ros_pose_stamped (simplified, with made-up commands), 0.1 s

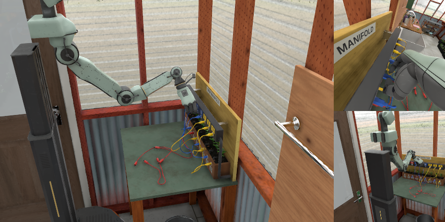R 772 -18 271, 33 8 -94, -3 -99 -10, 10, tips 22 36 129, 23 77 131, 8 53 87, -13 48 77. Base. Camera 286 -1622 1121, 17 88 -45, 98 -20 -2
pose: {position: {x: 0.7724, y: -0.0179, z: 0.2714}, orientation: {x: -0.985, y: 0.025, z: -0.167, w: 0.045}}
gripper: {position: 0.0096}
thumb: {thumb_x: 0.0216, thumb_y: 0.0360, thumb_z: 0.1289}
index: {index_x: 0.0233, index_y: 0.0765, index_z: 0.1311}
middle: {middle_x: 0.0079, middle_y: 0.0527, middle_z: 0.0872}
ring: {ring_x: -0.0134, ring_y: 0.0483, ring_z: 0.0775}
base: {forward: 0.0000, left: 0.0000, turn_left: 0.000}

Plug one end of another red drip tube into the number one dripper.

pose: {position: {x: 0.7549, y: -0.0215, z: 0.2784}, orientation: {x: -0.989, y: 0.021, z: -0.144, w: 0.040}}
gripper: {position: 0.0120}
thumb: {thumb_x: 0.0217, thumb_y: 0.0344, thumb_z: 0.1289}
index: {index_x: 0.0228, index_y: 0.0784, index_z: 0.1307}
middle: {middle_x: 0.0079, middle_y: 0.0527, middle_z: 0.0891}
ring: {ring_x: -0.0134, ring_y: 0.0483, ring_z: 0.0794}
